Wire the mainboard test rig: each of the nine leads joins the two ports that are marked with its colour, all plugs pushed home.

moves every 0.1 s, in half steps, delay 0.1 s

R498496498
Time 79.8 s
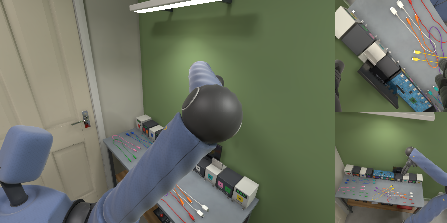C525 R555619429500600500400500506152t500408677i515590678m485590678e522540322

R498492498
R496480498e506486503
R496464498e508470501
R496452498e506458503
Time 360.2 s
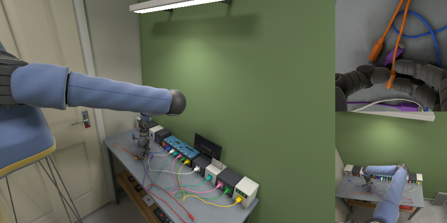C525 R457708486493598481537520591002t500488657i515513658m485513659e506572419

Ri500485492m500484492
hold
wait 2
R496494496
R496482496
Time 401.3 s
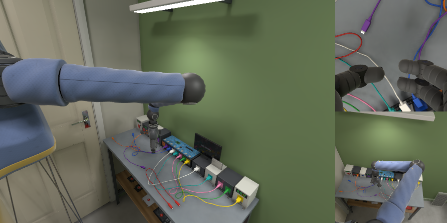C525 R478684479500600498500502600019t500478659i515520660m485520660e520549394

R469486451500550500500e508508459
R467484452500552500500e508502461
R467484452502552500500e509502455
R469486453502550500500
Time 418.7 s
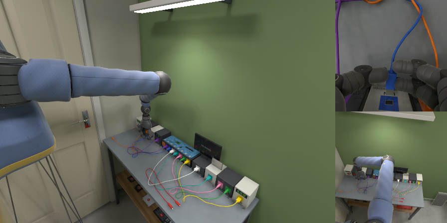C525 R459699537498600498431500573006t500485658i515511659m485515659e489558449

R502498504498498502500
R507498511498496504500
R509498511498496504500
R507498509498496504500
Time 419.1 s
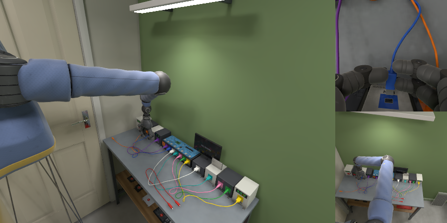C525 R460699538497600497430500572006t500485658i515511659m485515659e489558450

R507498509
R507496507
R507496507
R505498507
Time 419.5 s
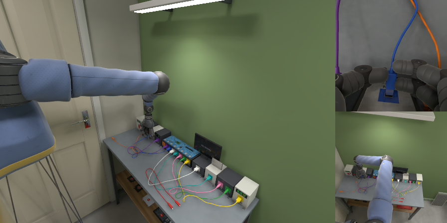C525 R462699540495600496429499571006t500485658i515511659m485515659e487559451

R502498504
hold
hold
R504498504t500520487i500484491m500482491
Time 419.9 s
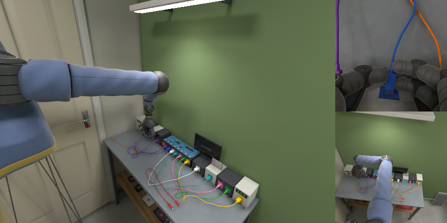C525 R463699541495600496429499571006t500485658i515511659m485515659e487559452

R507496509
R509496509498502502500
R509496511
R511496511
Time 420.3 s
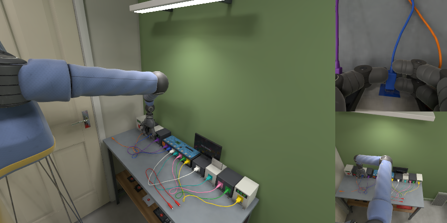C525 R464699542494600495430499571006t500485658i515511659m485515659e486559453

R513496511500500502500
R511496509
R509496509498502500500
hold
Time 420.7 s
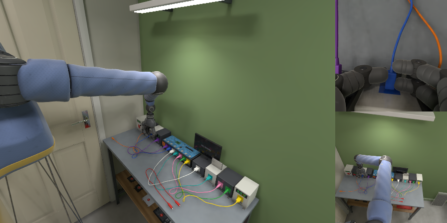C525 R465699543494600496429499570006t500485658i515511659m485515659e486560453

hold
R504496504
R500496502500500500500
Rt500515491i500489494m500487494
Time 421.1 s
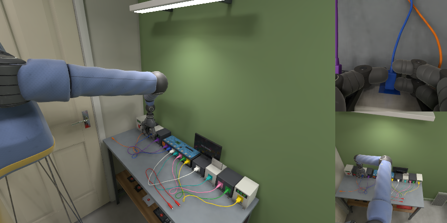C525 R465699543495600496429499571006t500485658i515511659m485515660e486560453

R500496502t500504497i500500498m500497498
Rt500496500i500507500m500503500
Rt500495501i500508501m500504501
Rt500495501i500508502m500504501
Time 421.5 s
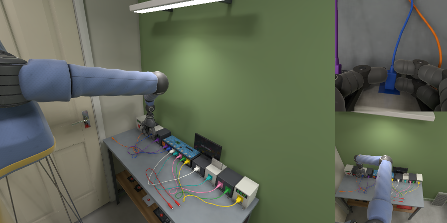C525 R465699543495600496429499570011t500482658i515514659m485516660e486559452

Ri500504501m500504500
Rt500499500i500501500
R498494502m500503500
R492478497t500501500
R485460490
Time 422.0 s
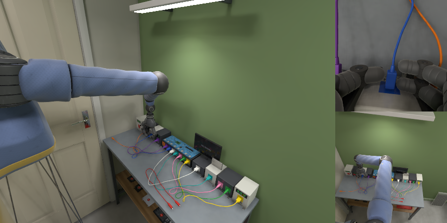C525 R465699543495600496429499570018t500479659i515520660m485520660e486559452

R462452478500496498500m500500501e513468493
R435458469503486494500m500499500
R414472479503470494500m500498500
R408486496502458498500t500499500i500501500m500499500
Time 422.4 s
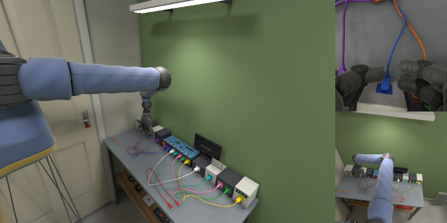C525 R457691539497600497426499567018t500480659i515519660m485521660e489552450

R406496510500452500500
R410500513500450500500e455490550
R410498513500448500500e450484551
R410496513500448500500
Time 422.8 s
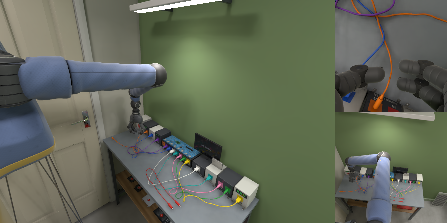C525 R438690540499600498407500538019t500479659i515520660m485520660e482549458

R412496511502450498500
R410498511502450500500
R410498511502450500500
R410498513500450500500e439486546
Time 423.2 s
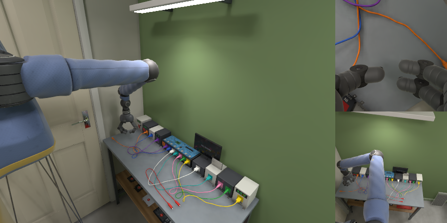C525 R419689543500600498400500500019t500479659i515520660m485520660e472546468

R412498513500450500500
R412498513502450500500
R414500511502452500500
R421498510502456500500
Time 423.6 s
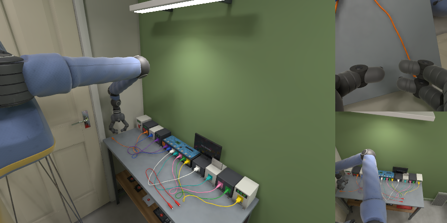C525 R400689545500600499407500462019t500479659i515520660m485520660e459543477

R439496508500466500500
R457498504500476500500
R478498502500488502500
hold
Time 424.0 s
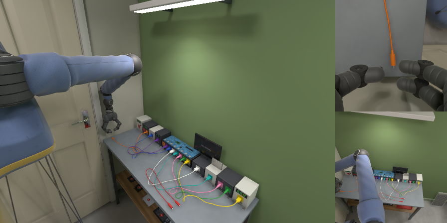C525 R386689547501600499421500439019t500479659i515520660m485520660e449542483

R498498500502500500500
R498498498
R498498498500500500500
hold
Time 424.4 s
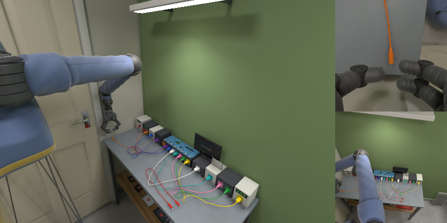C525 R386689547500600500422500438019t500479659i515520660m485520660e449542483

hold
R502520496500496500500
R507544493500490500500e503540494
R507560491500488500500e512576485
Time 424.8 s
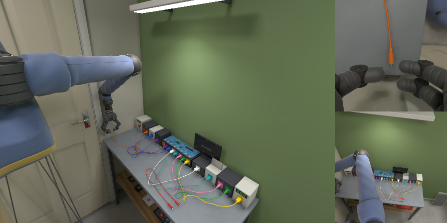C525 R386691547500600500422500437019t500479659i515520660m485520660e448543483

R509564491502490500500e516592480
R505558492502492500500e508574485
R502542496e497548494
R496528498e494536495
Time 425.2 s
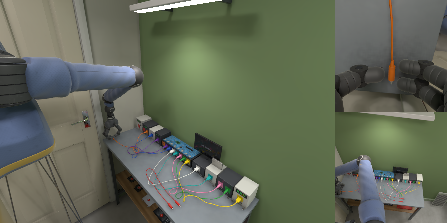C525 R388706546499600500428499431019t500479659i515520660m485520660e450561480

R498518500e496530496
R498508500e498518498
Rt500504500i500496500m500496500e498512500
Rt500505500i500495500m500495500
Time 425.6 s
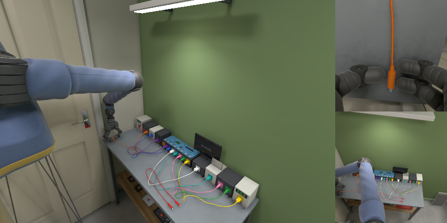C525 R388709546500600500428500431019t500479658i515520660m485520660e450564479

hold
Rt500503500i500496500m500495500
Rt500503501i500496501m500496501
Ri500496501m500496501
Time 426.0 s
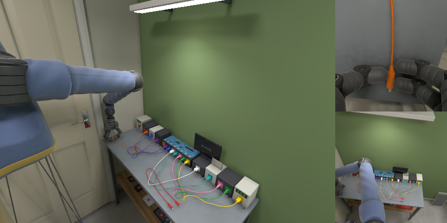C525 R388709546500600500428500431009t500484658i515515659m485515660e451564479

Rt500498501i500496501m500501501
Rt500499500i500501500m500499500
Rt500507496i500495497m500494497
Rt500515491i500490494m500488494
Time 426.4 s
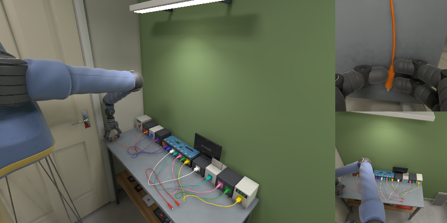C525 R388709546500600500428500431006t500484658i515512660m485513660e451564479

Rt500520487i500484491m500483490
hold
hold
hold
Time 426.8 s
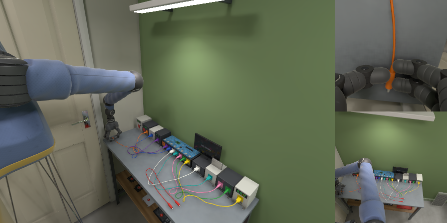C525 R388709546500600500428500431002t500487657i515511659m485512659e451564479

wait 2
R498492498
R498480498
R498468500500502500500
R498458500500506498500
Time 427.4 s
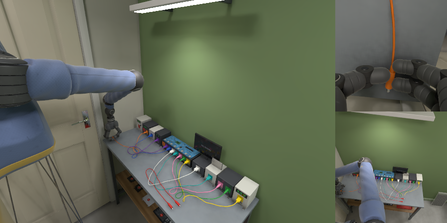C525 R388707545500600500428500431002t500487657i515511659m485512659e451563479

R498440500500514498500
R498426498500520500500
R502416496500526500500
R509416493498528500500
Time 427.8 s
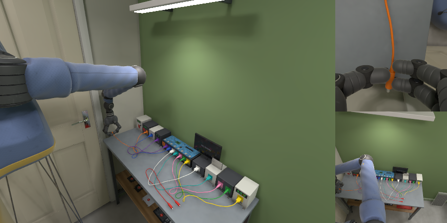C525 R388693545500600501420501440002t500487657i515511659m485512659e455557478

R532426483498534498500e536460484
R555440472500540496500
R577466460501542494500
R589488455501540492500
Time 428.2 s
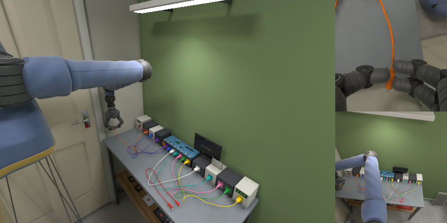C525 R397679541503600501407503464002t500487657i515511659m485512659e464548474

R594502451501540490500
R595504452501540490500e555498453
R595504452499538492500
R595504454497538492500e545496458
